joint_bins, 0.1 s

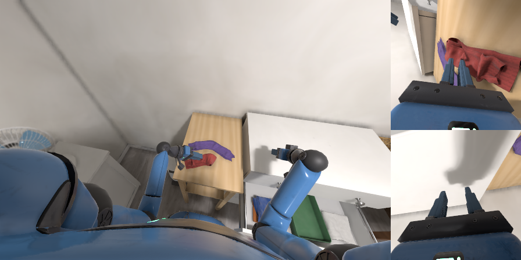R joints 23 5 129 13 -101 -16, 507 -342 456, 59 0 -81, 1 100 0, 44. L joints 4 -5 109 54 -87 14, 457 63 348, 24 -79 -56, -9 56 -83, 14. Torso joints 697. Base. Head 11 52. Camera 104 15 1054, 61 12 -78, 20 -98 0

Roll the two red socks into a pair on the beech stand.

128 128 128 128 128 128 118 129 128 131 125 126 129 46 128 128 128 128 128 128
